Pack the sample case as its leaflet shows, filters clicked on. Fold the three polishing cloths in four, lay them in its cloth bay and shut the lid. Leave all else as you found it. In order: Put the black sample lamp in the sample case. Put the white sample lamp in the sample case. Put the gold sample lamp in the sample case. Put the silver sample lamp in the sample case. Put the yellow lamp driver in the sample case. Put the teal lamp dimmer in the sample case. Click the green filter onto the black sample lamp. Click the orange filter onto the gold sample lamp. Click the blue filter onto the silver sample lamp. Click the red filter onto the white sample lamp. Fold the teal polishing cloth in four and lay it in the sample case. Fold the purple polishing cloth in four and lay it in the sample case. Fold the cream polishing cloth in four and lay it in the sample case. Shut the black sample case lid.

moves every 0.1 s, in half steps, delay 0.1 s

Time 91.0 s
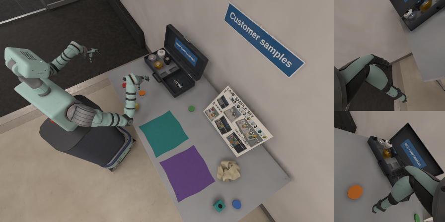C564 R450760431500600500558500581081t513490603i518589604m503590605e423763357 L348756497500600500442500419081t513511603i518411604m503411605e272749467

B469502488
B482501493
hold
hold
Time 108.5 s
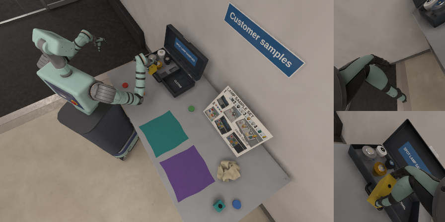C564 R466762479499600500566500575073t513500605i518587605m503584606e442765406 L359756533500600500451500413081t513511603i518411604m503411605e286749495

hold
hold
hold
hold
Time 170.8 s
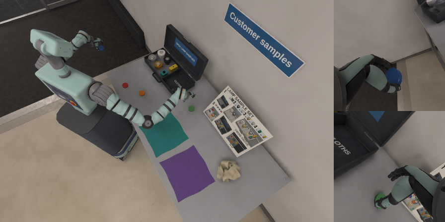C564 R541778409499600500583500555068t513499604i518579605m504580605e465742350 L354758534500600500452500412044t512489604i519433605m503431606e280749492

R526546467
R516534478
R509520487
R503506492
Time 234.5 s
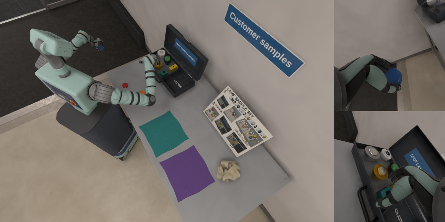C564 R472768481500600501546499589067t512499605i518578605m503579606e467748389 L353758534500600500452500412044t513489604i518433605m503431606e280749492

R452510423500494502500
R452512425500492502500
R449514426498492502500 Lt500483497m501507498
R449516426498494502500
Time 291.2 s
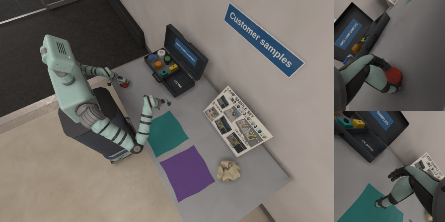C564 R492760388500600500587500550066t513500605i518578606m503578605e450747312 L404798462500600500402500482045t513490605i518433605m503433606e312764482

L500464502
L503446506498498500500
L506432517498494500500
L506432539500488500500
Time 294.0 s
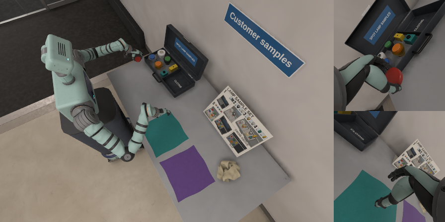C564 R489760365500600500594500533066t513500605i518578606m503578605e434747297 L441763501500600500407500464045t513490605i518433605m503433606e353749509

B500502462
B500501481
L496496500
hold
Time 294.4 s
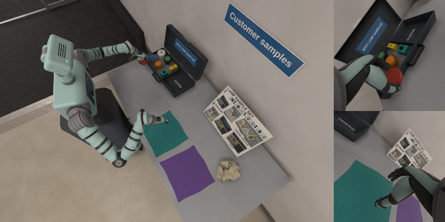C564 R487760356500600500597500526066t513500605i518578606m503578605e427747293 L449763495500600500404500471045t513490605i518433605m503433606e362749509

hold
hold
hold
L505496509
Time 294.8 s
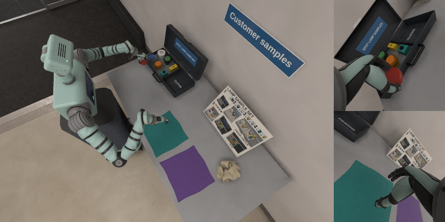C564 R487760356500600500597500526066t513500605i518578606m503578605e427747293 L449763496500600500404500471045t513490605i518433605m503433606e362749509

L516496524
L528498539
L539498550500498500500
L544498557
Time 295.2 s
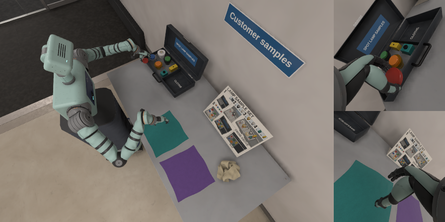C564 R487760356500600500597500526066t513500605i518578606m503578605e427747293 L455763504499600499404499471045t513490605i518433605m503433606e365747510

L546500559502498498500
L546500561
L546500561502498498500
L548500561
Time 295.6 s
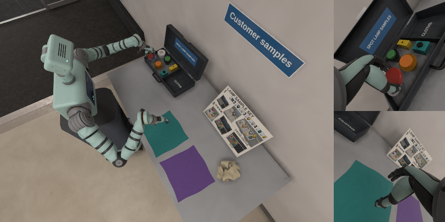C564 R487760356500600500597500526066t513500605i518578606m503578605e427747293 L465764517499600500405499470045t513490605i518433605m503433606e374744510

L548502561502498498500
L548504559
L550506558502498498500
L550510558
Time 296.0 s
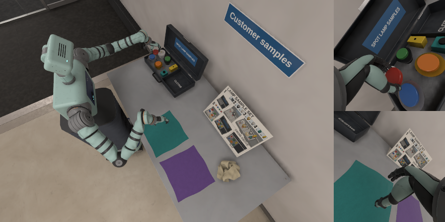C564 R487760356500600500597500526066t513500605i518578606m503578605e427747293 L477766531500600500405499469045t513490605i518433605m503433606e385738508

L546516555
L534526540
L520534524
L507530511
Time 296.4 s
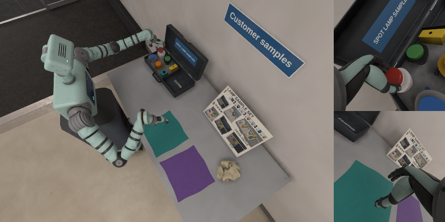C564 R487760356500600500597500526066t513500605i518578606m503578605e427747293 L485772540500600500405500468045t513490605i518433605m503433606e395733505

L500520502
L498510500
hold
L498496498t502482497m500507498
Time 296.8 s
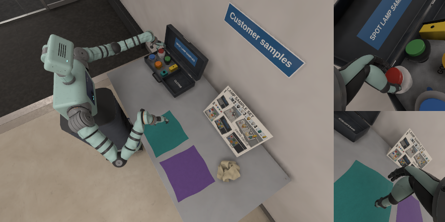C564 R487760356500600500597500526066t513500605i518578606m503578605e427747293 L485775541500600500405500468045t513490605i518433605m503433606e396733504

hold
hold
hold
hold
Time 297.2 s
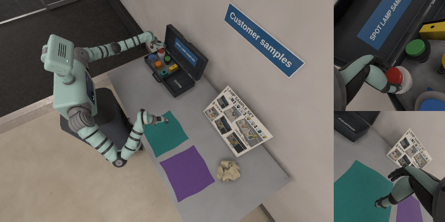C564 R487760356500600500597500526066t513500605i518578606m503578605e427747293 L485775540500600500405500468044t514490605i518433606m503433605e396733504

L498498498
hold
L500500498
L500502498
L498502498
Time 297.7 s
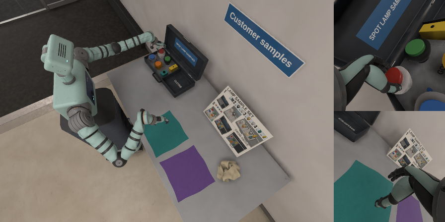C564 R487760356500600500597500526066t513500605i518578606m503578605e427747293 L486776540500600500405500468044t514490605i518433606m503433605e396733504

L496502500t500483497i500511498
L496502500
L498502500
L498502498
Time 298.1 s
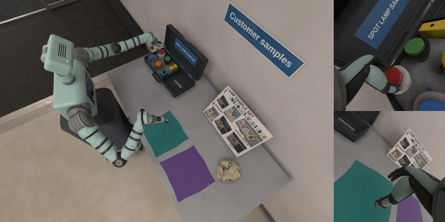C564 R487760356500600500597500526066t513500605i518578606m503578605e427747293 L485778540500600500405500468044t514490604i518433605m503433605e397734503

L496502498
hold
L498500500
hold
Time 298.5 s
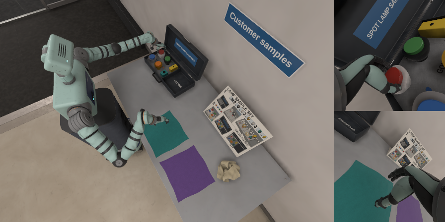C564 R487760356500600500597500526066t513500605i518578606m503578605e427747293 L485778540500600500405500468044t513490604i518434605m503433605e397734503

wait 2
Lt500486498i500507499m500504499
Lt500495500i500503500m500501500
Lt500501500i500499500m500499500
Lt500501500i500499500m500499500
Lt500502500i500498500m500498500
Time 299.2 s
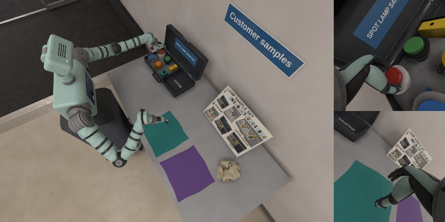C564 R487760356500600500597500526066t513500605i518578606m503578605e427747293 L486779540500600500405500468048t513492604i518432605m503432605e397734503

Lt500502500i500498500m500498500
Lt500505500i500494500m500494500
Lt500505500i499493500m500491500
Lm501491500
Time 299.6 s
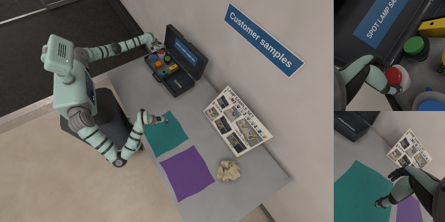C564 R487760356500600500597500526066t513500605i518578606m503578605e427747293 L485779540500600500405500468057t513496604i518427605m503427605e397734503

Lt500501500m501493500
Lm501497500
Lm500501500
Lm500503500
hold
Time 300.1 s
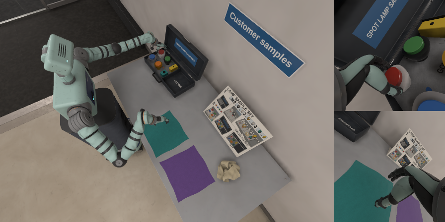C564 R487760356500600500597500526066t513500605i518578606m503578605e427747293 L486779540500600500405500468062t513497604i518424605m504422605e397734503

hold
L496488498
L496480498
L498474498
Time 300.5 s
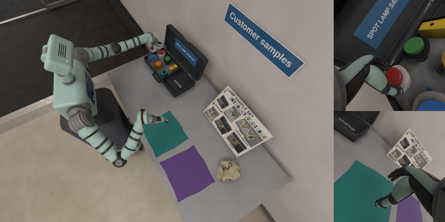C564 R487760356500600500597500526066t513500605i518578606m503578605e427747293 L485777540500600501405500468061t513497604i518424605m504424605e396734504

L496472500
L492472499498500500500
L490476497
hold
